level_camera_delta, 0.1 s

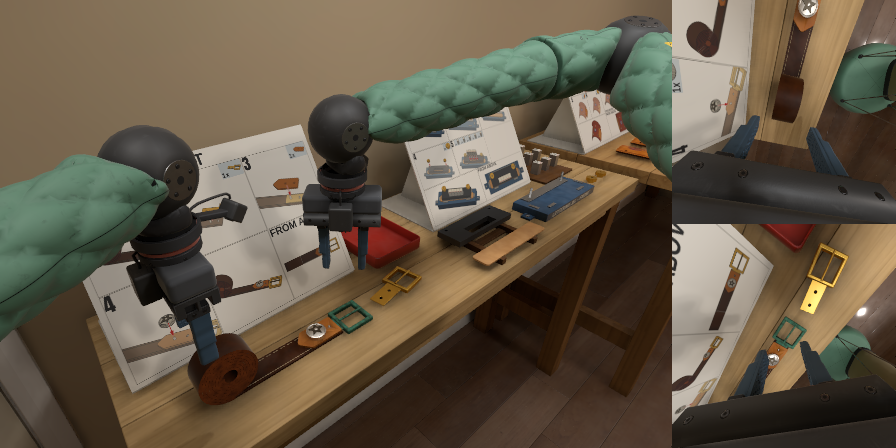R 4 357 512, 0 100 0, 100 0 -10, 44. L -179 347 348, 1 100 0, 62 0 -78, 66. Camera 470, -1 50 87, 100 2 0

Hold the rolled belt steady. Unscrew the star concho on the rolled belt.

R466527461500516501500 L500500500500500500500
